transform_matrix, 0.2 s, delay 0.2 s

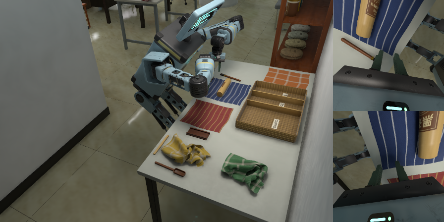R 311 -81 846, 0 -1 -100, 100 0 0, 37. L 323 112 891, 0 0 -100, -98 -21 -1, 30. Base. Camera 863 -1525 1825, -41 69 -60, 88 47 -7
right matrix: -0.001 1.000 0.000 0.311 1.000 0.001 -0.012 -0.081 -0.012 0.000 -1.000 0.846; gripper: 0.037
left matrix: 0.212 -0.977 0.005 0.323 -0.977 -0.212 0.002 0.112 -0.001 -0.005 -1.000 0.891; gripper: 0.030
base: 0.000 0.000 0.000

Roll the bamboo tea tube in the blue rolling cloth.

right matrix: 0.000 1.000 0.000 0.311 1.000 0.000 -0.008 -0.081 -0.008 0.000 -1.000 0.832; gripper: 0.032
left matrix: 0.000 -1.000 0.007 0.315 -1.000 0.000 0.001 0.110 -0.001 -0.007 -1.000 0.846
